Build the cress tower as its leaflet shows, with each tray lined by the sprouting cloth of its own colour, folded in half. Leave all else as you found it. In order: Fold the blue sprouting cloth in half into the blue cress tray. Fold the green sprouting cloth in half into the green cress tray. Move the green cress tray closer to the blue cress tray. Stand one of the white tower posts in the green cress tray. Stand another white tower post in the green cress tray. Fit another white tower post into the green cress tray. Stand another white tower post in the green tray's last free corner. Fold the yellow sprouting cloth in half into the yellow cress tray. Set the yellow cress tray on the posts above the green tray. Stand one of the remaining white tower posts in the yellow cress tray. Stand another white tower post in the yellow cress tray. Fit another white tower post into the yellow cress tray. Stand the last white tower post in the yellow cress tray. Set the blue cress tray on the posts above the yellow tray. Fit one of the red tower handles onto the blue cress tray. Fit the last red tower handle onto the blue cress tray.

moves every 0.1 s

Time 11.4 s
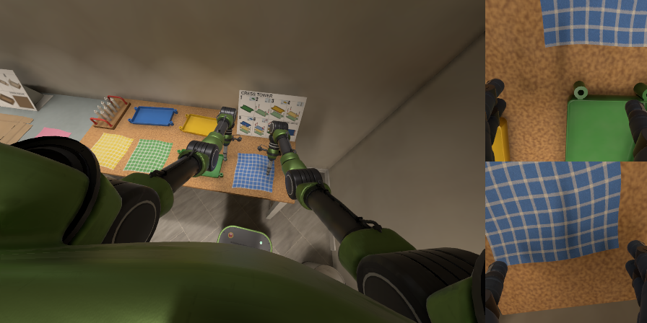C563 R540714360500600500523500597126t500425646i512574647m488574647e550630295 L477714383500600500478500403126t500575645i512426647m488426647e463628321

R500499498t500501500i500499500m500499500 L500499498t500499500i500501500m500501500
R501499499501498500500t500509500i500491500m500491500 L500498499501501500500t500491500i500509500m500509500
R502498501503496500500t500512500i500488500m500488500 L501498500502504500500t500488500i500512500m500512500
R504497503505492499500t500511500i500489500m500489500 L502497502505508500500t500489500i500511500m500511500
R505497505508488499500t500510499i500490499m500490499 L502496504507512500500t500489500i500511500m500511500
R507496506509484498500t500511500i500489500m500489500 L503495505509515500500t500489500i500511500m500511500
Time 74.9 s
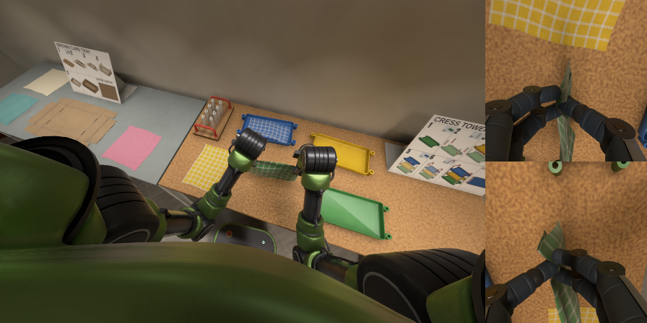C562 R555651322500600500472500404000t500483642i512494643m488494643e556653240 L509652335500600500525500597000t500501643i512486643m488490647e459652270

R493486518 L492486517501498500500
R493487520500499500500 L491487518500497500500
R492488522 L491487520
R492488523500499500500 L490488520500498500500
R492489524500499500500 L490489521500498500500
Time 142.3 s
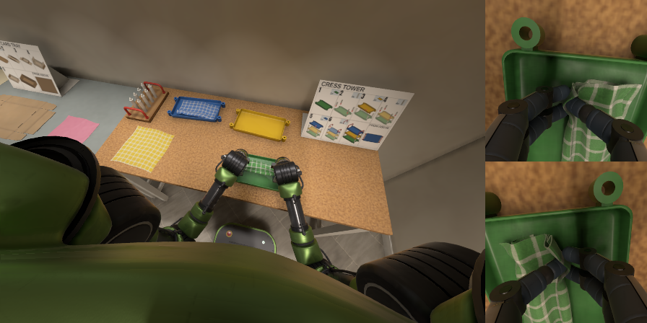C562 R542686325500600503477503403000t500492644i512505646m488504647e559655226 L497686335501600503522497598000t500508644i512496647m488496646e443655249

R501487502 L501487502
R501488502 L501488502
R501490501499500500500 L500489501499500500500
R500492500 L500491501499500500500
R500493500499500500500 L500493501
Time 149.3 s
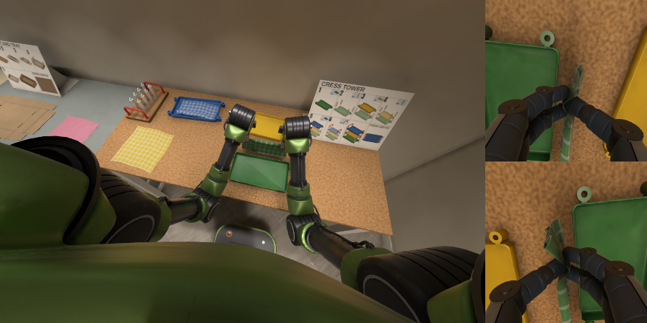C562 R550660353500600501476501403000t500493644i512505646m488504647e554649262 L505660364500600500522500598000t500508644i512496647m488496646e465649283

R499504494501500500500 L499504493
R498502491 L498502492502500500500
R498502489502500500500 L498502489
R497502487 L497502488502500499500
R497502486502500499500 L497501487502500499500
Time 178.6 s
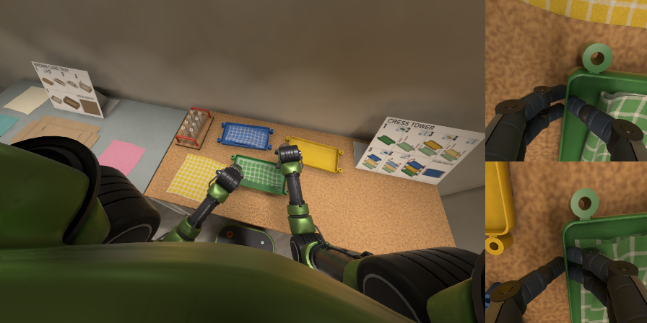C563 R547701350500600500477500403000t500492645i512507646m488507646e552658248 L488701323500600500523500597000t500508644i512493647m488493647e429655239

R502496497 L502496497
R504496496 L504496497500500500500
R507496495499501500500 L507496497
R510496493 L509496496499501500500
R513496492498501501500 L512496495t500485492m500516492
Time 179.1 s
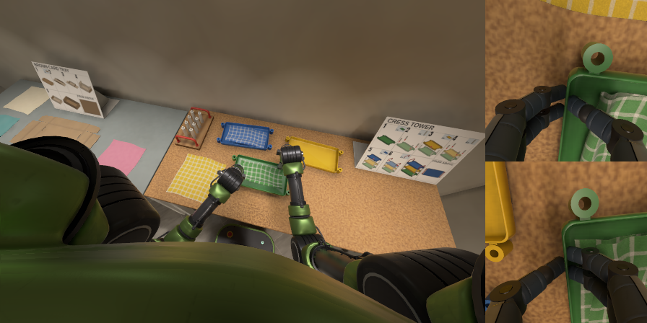C563 R549701349500600500476500403000t500492645i512507646m488507646e552658247 L489701322500600499523501597000t500508644i512494647m488493647e429656241

R515496490 L514496494498501501500
R517496490498501501500t500516492i500485492 L516496493498501501500
R518496489498501500500 L517496493498501501500
R517496489498502500500 L517497493498502500500
R517497489497502500500 L516498493497502500500
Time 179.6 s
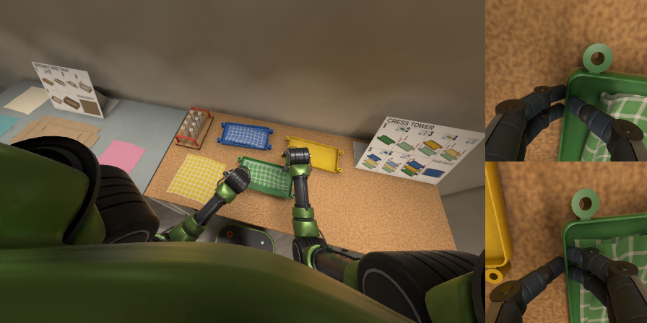C563 R556701345499600496474496403000t500492645i512507646m488507646e553659245 L496701320498600496525504597000t500508644i512494647m488493647e430657245

R515497490 L515498494
R514498491497501501500 L513498494497501500500
R512498492497501501500 L511498495498501501500
R510498493497502501500 L510498496497502501500
R508498495 L508498497
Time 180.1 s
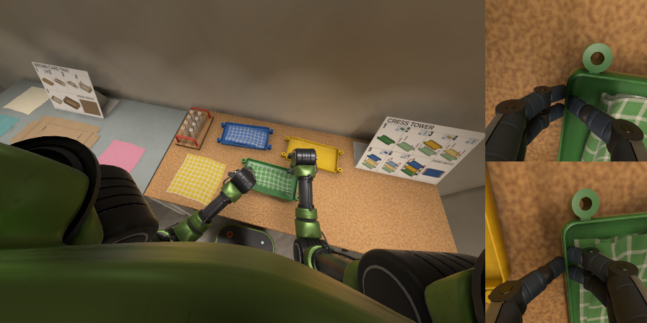C563 R562702342498600492472492404000t500492645i512507646m488507646e553659244 L501702318497600492527508596000t500508644i512494647m488493647e433658249

R506498495498502501500 L506499497497502500500
R504499496498501501500 L504499498
R502500497497501501500 L503500498498501500500
R500501498 L501501499
R499503499 L500503499
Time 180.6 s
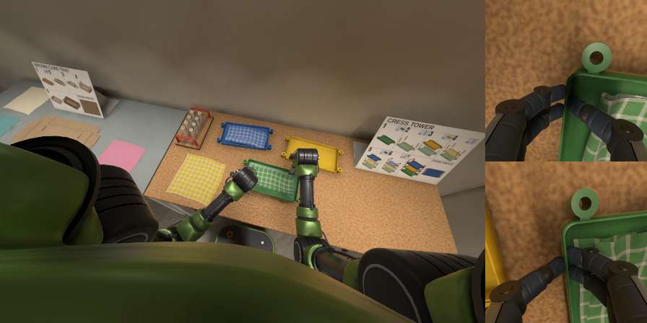C563 R563704341496599489471489405000t500492645i512507646m488507646e554659245 L502703318497599489528511595000t500508644i512494647m488493647e434658250

R499503499 L500504499
R499504499 L500504499
R499503499 L500503499
L500502499
R499499499
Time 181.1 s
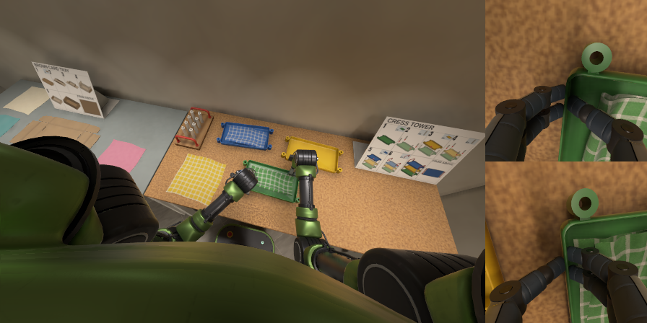C563 R563706342496599489471488405000t500492645i512507646m488507646e554659245 L502706318497599489528511595000t500508644i512494647m488493647e434658250

hold
hold
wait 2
R499496499500500499500 L500497499
R499497499499500499500 L500497499499500500500
L500498499498500499500
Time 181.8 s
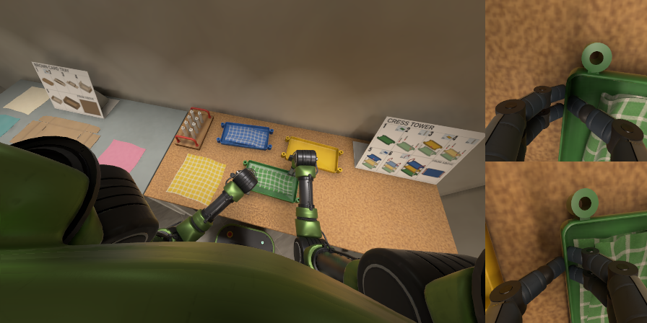C563 R563707342497599489471488405000t500492645i512507646m488507646e554659245 L502707318497599489528511595000t500508644i512494647m488493647e434658250

R499498499498500499500 L500498499
R499498499498500499500 L500498499498500499500
R499498499498500499500 L500498499498500499500
R499497499498500499500 L500498499498500499500
R499497499498500499500 L500498499498500499500
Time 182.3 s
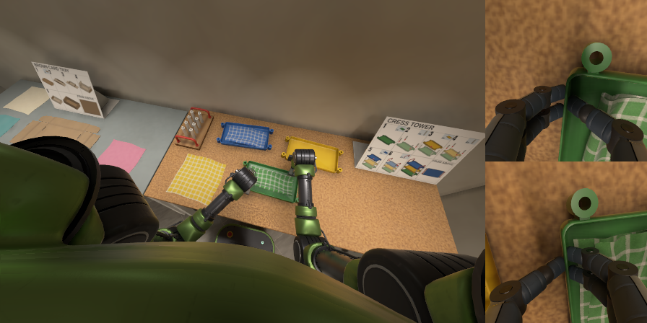C563 R563708341498599486471486405000t500492645i512507646m488507646e554658246 L502707318498599486528514595000t500508644i512494647m488493647e435658250

hold
hold
hold
R499496499 L500497499
R499497499
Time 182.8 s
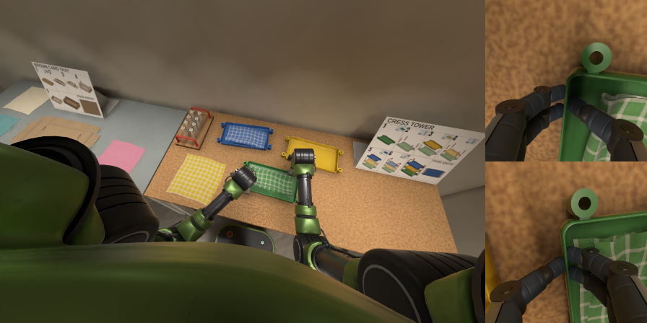C563 R563708342499599485471485406000t500492645i512507646m488507646e554658247 L502708318498599485528515595000t500508644i512494647m488493647e435658250

R499498499 L500499499
R499499499 L500499499
R499499498 L500500499
R499499498 L499499499
R499499498 L499499499
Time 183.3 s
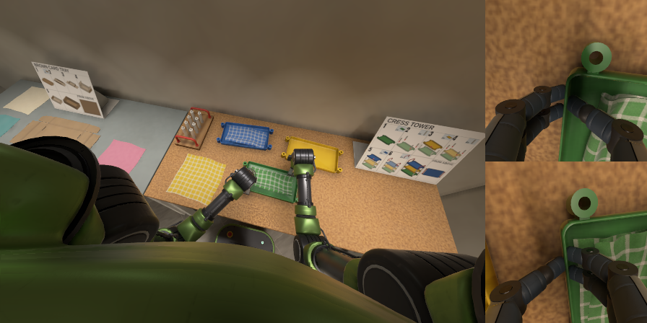C563 R563709342499599485471485406000t500492645i512507646m488507646e554658247 L502709318498599485529515595000t500508644i512494647m488493647e435658250

hold
L500498499
hold
hold
R499499499t500513494i500488495m500490496 L500499499t500489495i500512494m500513494
Rt500504498i500496498m500497498 Lt500496498i500504498m500504498
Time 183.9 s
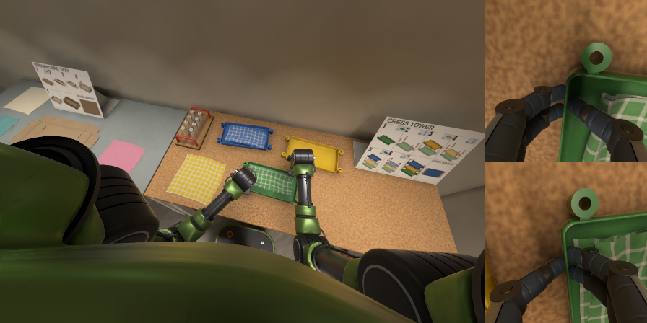C563 R563709342499599485471485406000t500492645i512507646m488507646e554658247 L502709318499599485529515595000t500508644i512493647m488493647e435658250

Rt500499500i500501500m500501500 Lt500501500i500499500m500499500
Rt500498500i500502500m500502500 Lt500502500i500498500m500498500
Rt500497500i500503500m500503500 Lt500503500i500497500m500497500
Rt500496500i500504500m500504500 Lt500504500i500496500m500496500
Rt500491500i500509500m500509500 Lt500509500i500490499m500491499
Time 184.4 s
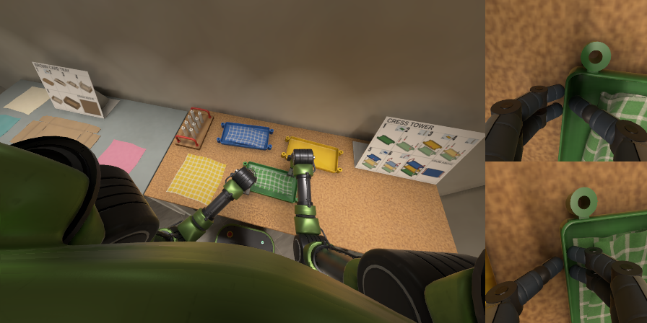C563 R563709342499599485471485406006t500487645i512511646m488511646e554658248 L502709318499599485529515595006t500512645i512489647m488489647e436658251

Rt500493500 Lt500507501i500492500m500492500
Li500494500m500494500
hold
Lt500501500
Ri500501500
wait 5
L500500499
hold
hold
R500497499 L500497499t500509500i500492500m500492500
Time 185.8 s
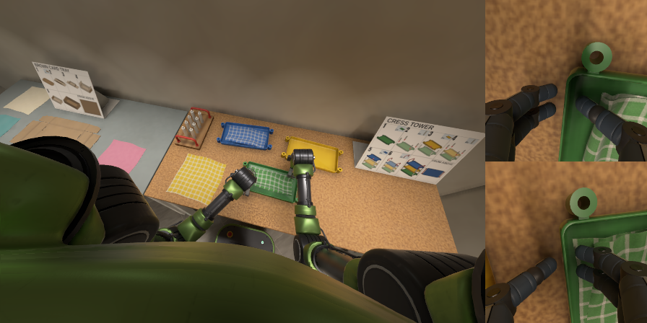C563 R563709342499599485471485406020t500481645i512518646m488518646e554658248 L502710318499599485528515595020t500519645i512482647m488482647e435658251

R500495499501501500500 L500494499i500491500m500491500
R500491499 L500491499501500500500
R500488498502501500500 L499489499502499500500
R500485498503501500500 L499486499503499500500m500499500
R500483498503502500500 L499484499504499500500
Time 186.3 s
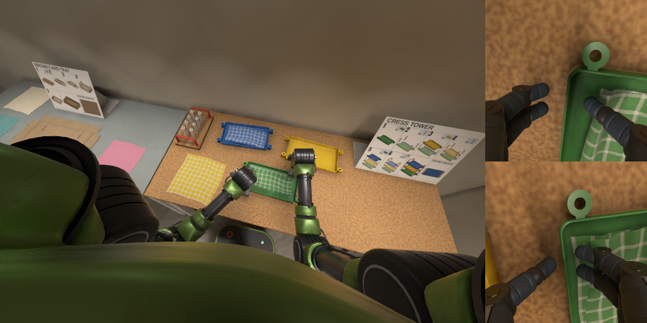C563 R563706342498599487470487406020t500481645i512518646m488518646e554659247 L502706318499599487528513595037t500528645i512473647m488473647e435658251

R500482499504502500500 L499482499504499501500
R500481499504503500500 L499481499504498501500
R500481499504503500500 L499481499504497501500
R500482498504503500500 L498480500504496500500
R502484497504504500500 L494480504504494500500
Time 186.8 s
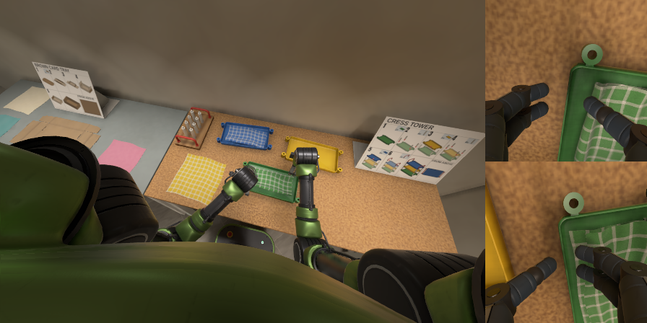C563 R563699342498600492466492406020t500481645i512518646m488518646e554659245 L502699318498600492525508597038t500528645i512473647m488473647e434658251

R505486496503505499500 L490480508503493500500
R509487494502506499500 L484480515502491500500
R512488492501506499500 L479481520502490500500
R516489490501505499500 L474481526502490500500
R519490489502505499500 L469482530502490500500
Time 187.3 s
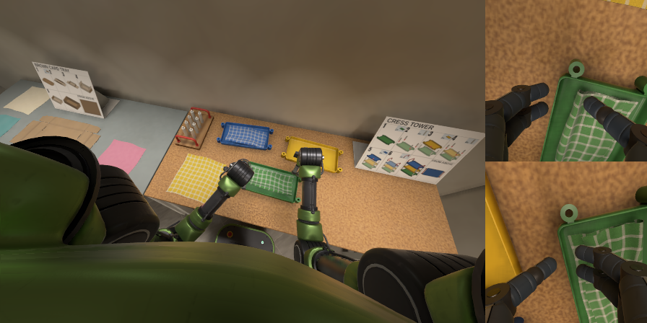C563 R567694340498600496459495409020t500481645i512518646m488518646e554659243 L496691325499600495513505599038t500528645i512473647m488473647e436658250

R521491487502505499500 L466482534502490500500
R523491486502506499500 L463484537502490501500
R524492485501506499500 L461485539502490501500
R524492486501506499500 L460487540502490501500
R524493485501505499500 L460488541502490500500
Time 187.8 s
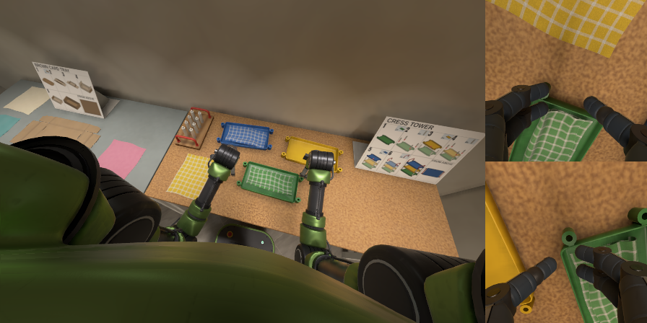C563 R576691335499600498452498412020t500481645i512518646m488518646e554659239 L481685340500600497499503600038t500528645i512473647m488473647e441659253

R524494485502505499500 L460490540502490500500
R523494485502505499500 L462493539503491500500
R522494486502506499500 L463495537503491501500
R520494487501506500500 L465497535502491501500
R519495488500506500500 L466498534501491501500
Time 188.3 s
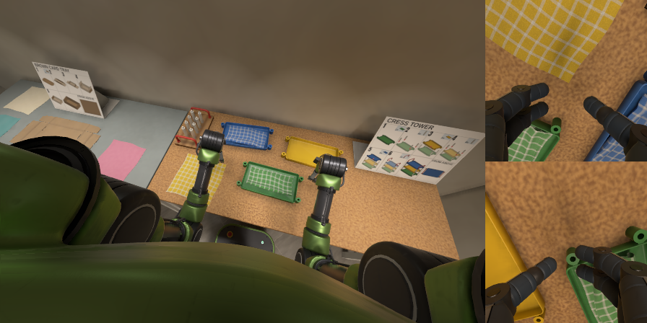C563 R586688329500600501446500416020t500481645i512518646m488518646e553659235 L466682356500600500486500599038t500528645i512473647m488473647e446659262

R518496488500506500500 L467499533500491500500
R518496488500506499500 L467499533500491500500
R518495488500506499500 L466499533501491500500
R518495488500506500500 L466499533501491501500
R518495488500505500500 L466499533501491501500
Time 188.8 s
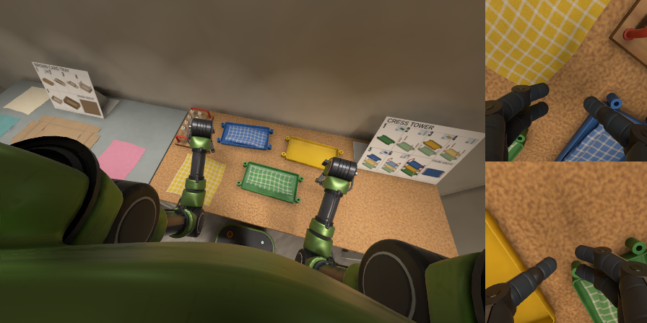C563 R593687325500600501439500421020t500481645i512518646m488518646e553659234 L452682370500600500474500596038t500528645i512473647m488473647e447658273

R518496487500505500500 L466499533500491501500
R518496487500505500500 L466499534500491500500
R518496487500506500500 L466499534500491500500
R518497488500506500500 L466499534501491500500
R518497488500506499500 L467499533501492501500
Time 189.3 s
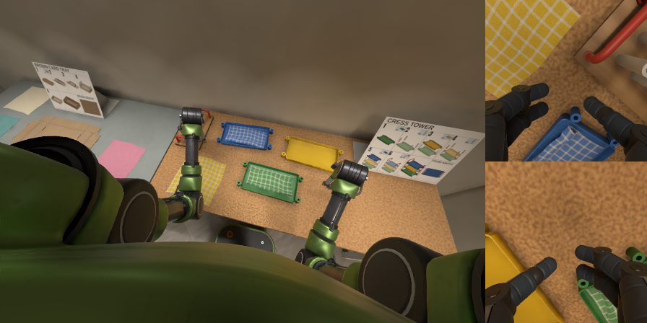C563 R600685320499600501433500426020t500481645i512518646m488518646e552659234 L439682384500600499462501592038t500528645i512473647m488473647e445655286

R517498488500505499500 L468499531501492501500
R515498489500505499500 L470500529500493500500
R513498490500504500500 L474500526500493500500
R512499491500504500500 L476500523501494500500
R511499492500503500500 L480499519501495501500
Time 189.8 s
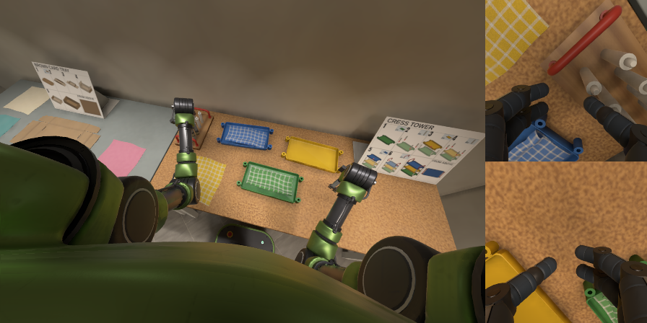C563 R606685316500600501429501430020t500481645i512518646m488518646e552659234 L428683395500600499453501588038t500528645i512473647m488473647e442651298

R509499493500503500500 L482499516501496501500
R507499494 L486499513500497500500
R505499495500502500500 L490499510500497500500
L494499506
hold
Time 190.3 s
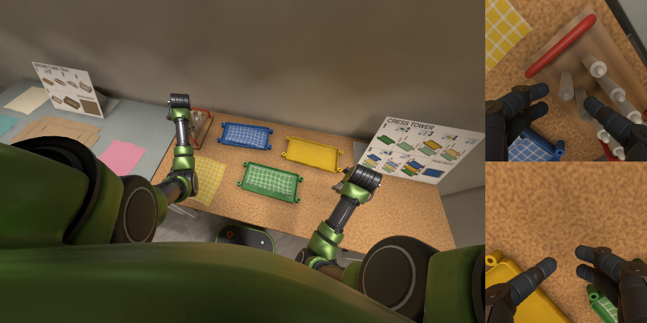C563 R609685314500600501426500433020t500481645i512518646m488518646e552659234 L422683401500600500448500586038t500528645i512473647m488473647e440649303

R501500499
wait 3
L500500499
L500501499
L501503499
L501505499
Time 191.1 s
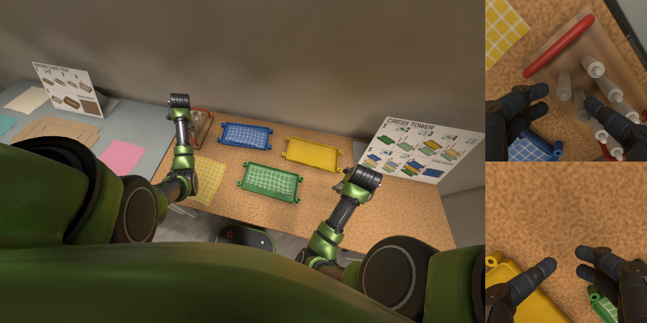C563 R610685314500600501426500433020t500481645i512518646m488518646e552659234 L421683402500600500448500585038t500528645i512473647m488473647e440648303

L501507499
L501508499
L501509499
L501509498
L500509498
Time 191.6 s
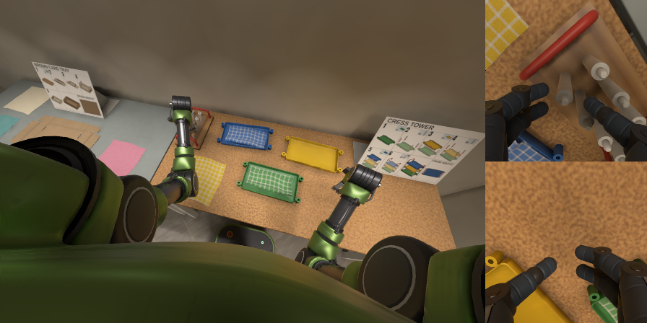C563 R610685314500600501426500433020t500481645i512518646m488518646e552659234 L422687402500600500448500586038t500528645i512473647m488473647e441649303

L500509499
L500509499
L500509499
L500508499
L500507499
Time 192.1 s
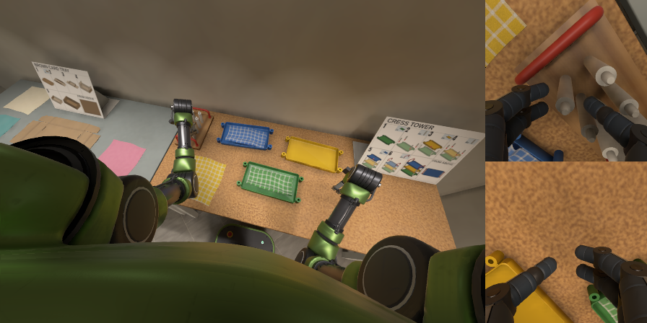C563 R610685314500600501426500433020t500481645i512518646m488518646e552659234 L422691401500600500448500586038t500528645i512473647m488473647e441649302

L500505499
L500504499
hold
hold
hold
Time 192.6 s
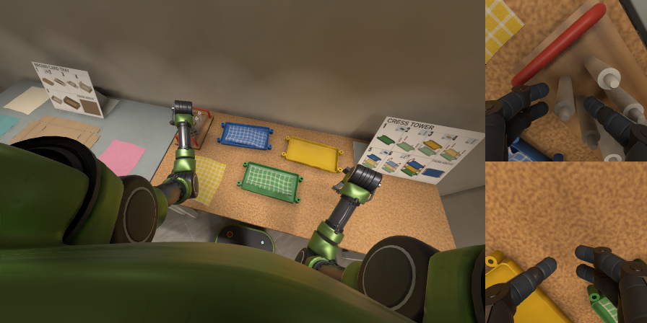C563 R610685314500600501426500433020t500481645i512518646m488518646e552659234 L422692401500600500448500585038t500528645i512473647m488473647e441649301

hold
Lt500495500i500506500m500505500
hold
Lm500505500
Lt500495500i500506500m500505500
Lt500495500i500506500m500505500
Li500506500m500505500
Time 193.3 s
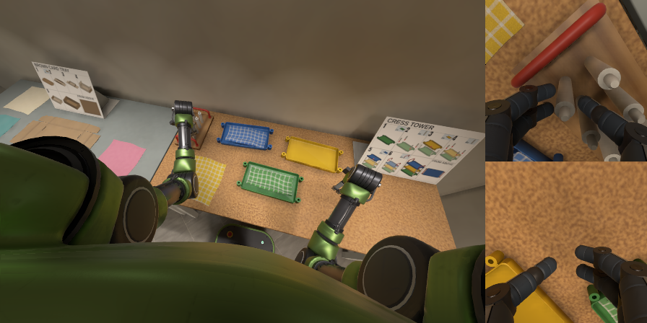C563 R610685314500600501426500433020t500481645i512518646m488518646e552659234 L422692401500600500448500586023t500521645i512481647m488480647e441649301

Lt500495500i500506500m500505500
Lt500495500i500506500m500505500
Lt500495500i500506500m500505500
Lt500500501i500503500m500506500
Lt500495498i500505498m500505498
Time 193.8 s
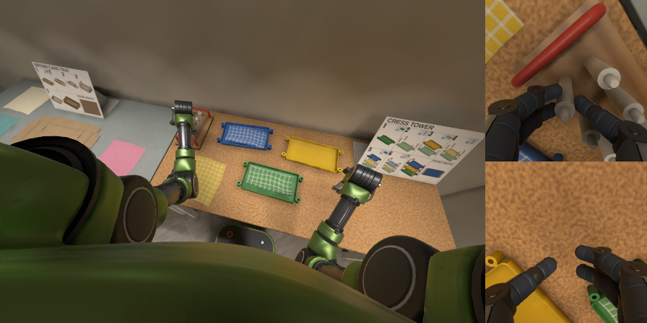C563 R610685314500600501426500433020t500481645i512518646m488518646e552659234 L422692402500600500448500586013t500517646i512487648m488486647e441649301

Lt500482491i500514493m500513494
Lt500471484i500522489m500520490
Lt500477488i500518492m500517492
hold
Lt500479490
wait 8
L500496499
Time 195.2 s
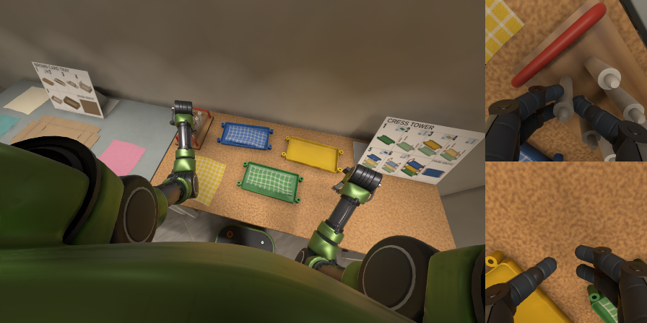C563 R610685314500600501426500433020t500481645i512518646m488518646e552659234 L422692401500600500448500586008t500514644i512489646m488487646e441649301

L500494499
L500491499
L500491499
L500490499
L500490499
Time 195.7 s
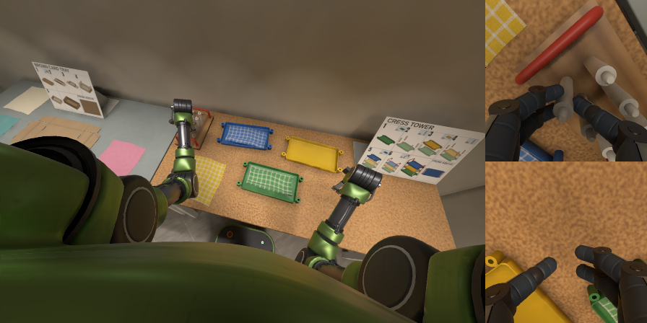C563 R610685314500600501426500433020t500481645i512518646m488518646e552659234 L422690401500600500448500586008t500514644i512489646m488487646e441649302

L500491499m500518492
L500491499
L500490499
L501488499
L503485499500501500500
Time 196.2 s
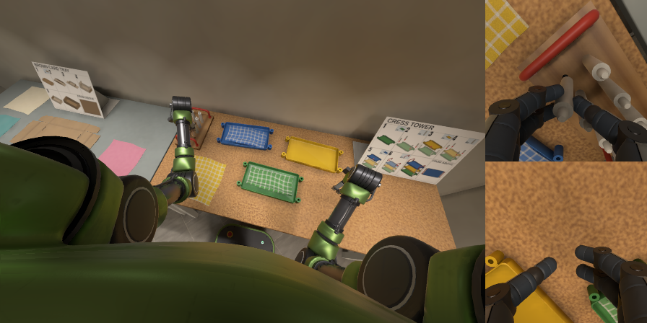C563 R610685314500600501426500433020t500481645i512518646m488518646e552659234 L422686401500600500448500585008t500514644i512489646m488487646e441649302

L505481499
L508476498500502500500
L510473497
L513474496500502500500
L517477495500503500500
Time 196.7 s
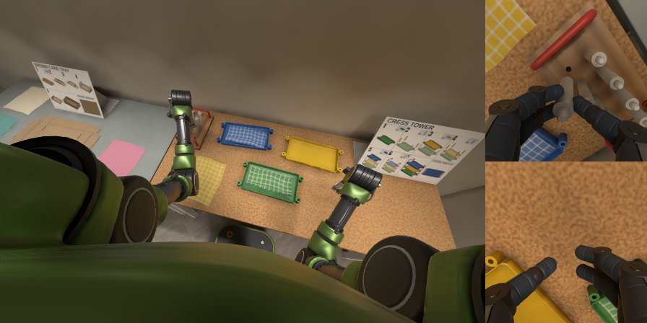C563 R610685314500600501426500433020t500481645i512518646m488518646e552659234 L425677401500600500450500587008t500514644i512489646m488487646e441648304

L521483493500504500500
L524488491500506500500
L529492488500507500500
L534494486500508500500
L540495483500508499500
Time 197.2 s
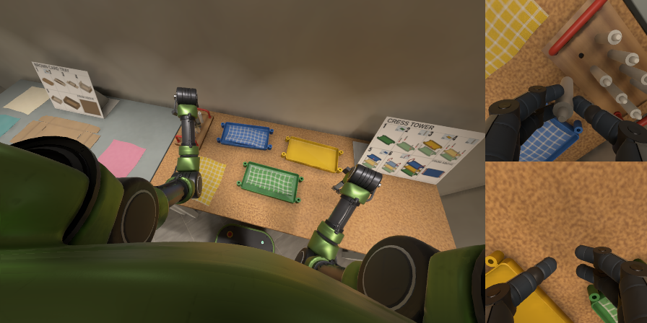C563 R610685314500600501426500433020t500481645i512518646m488518646e552659234 L435673398499600500457500590008t500514644i512489646m488487646e445649302

L545495481500508499500
L549495479500508499500
L552495478500508500500
L555496477500508500500
L557497476500508500500
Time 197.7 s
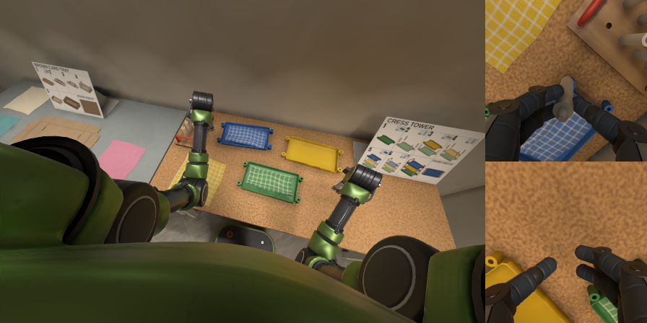C563 R610685314500600501426500433020t500481645i512518646m488518646e552659234 L452671391500600500466500594008t500514644i512489646m488487646e450652296

L559497475500508500500
L560498473499508500500
L560497473499508500500t500480491m500519491
L560498473500508499500
L559498474500508499500
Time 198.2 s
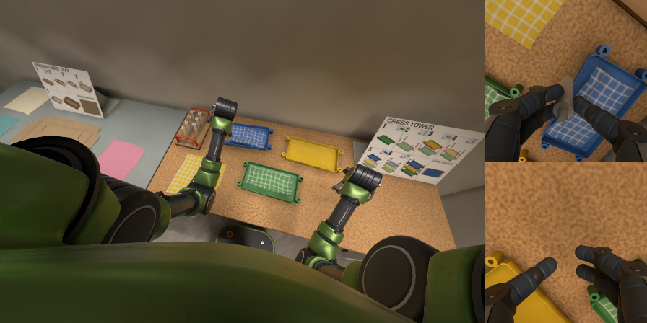C563 R610685314500600501426500433020t500481645i512518646m488518646e552659234 L479670380499600500478500598008t500514644i512489646m488488646e456653290

L558499474500508499500
L556499475500508500500
L554499475500508500500
L553499476500508500500
L553500475499508499500
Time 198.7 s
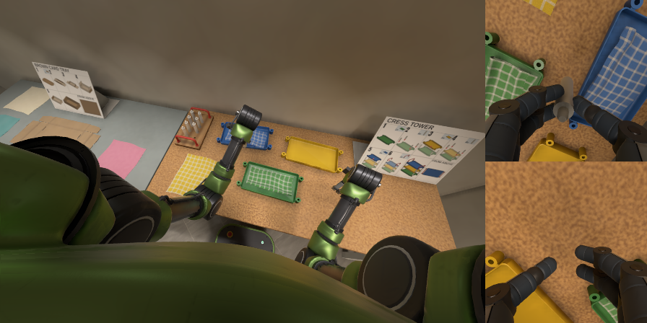C563 R610685314500600501426500433020t500481645i512518646m488518646e552659234 L502670370499600501489499599008t500514644i512489646m488488646e463653287

L555501473499508499500
L556502471499508499500
R499499499 L558502470500508499500
L559503470500508500500
L560504469500508500500
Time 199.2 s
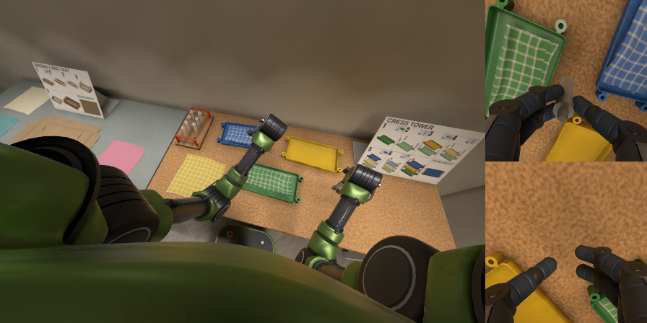C563 R610685314500600501426500433020t500481645i512518646m488518646e552659234 L525671359499600500500500600008t500514644i512489646m488488646e470652286

L559505469500508500500
L558506469500507499500
L556506469500507499500
L555507470500508499500
L552507472500508499500
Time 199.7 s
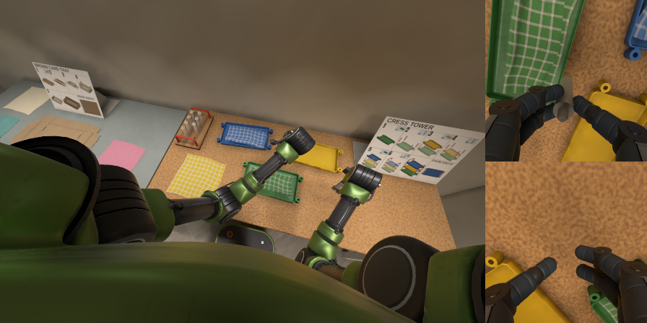C563 R609685314500600501426500433020t500481645i512518646m488518646e552659234 L548674347499600500511500599008t500514644i512489646m488488646e480649284

L549507473500508499500t500479490i500518491m500520490
L543508476500507499500
L530505483
L515503490500503499500t500480491i500517492m500519491
hold
